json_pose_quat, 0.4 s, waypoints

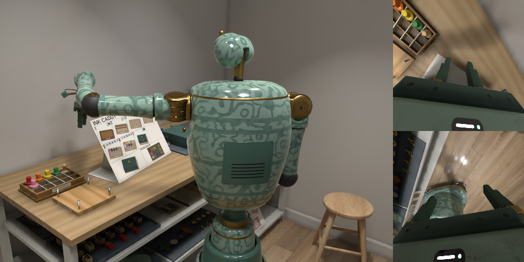R 351 -215 691, 0 0 -100, 0 -100 0, 110. L 368 665 1055, 3 15 -99, 98 -18 0, 36. Base. Camera -1268 318 1573, 94 -11 -32, -11 -99 2
{"right": {"position": [0.351, -0.215, 0.691], "rotation": [0.001, 1.000, 0.000, -0.002], "gripper": 0.110}, "left": {"position": [0.368, 0.665, 1.055], "rotation": [0.048, -0.768, -0.637, -0.057], "gripper": 0.036}, "base": [0.000, 0.000, 0.000]}

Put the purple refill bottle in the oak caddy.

{"right": {"position": [0.351, -0.216, 0.691]}, "left": {"position": [0.478, 0.569, 1.097], "rotation": [0.048, -0.819, -0.568, -0.068]}}
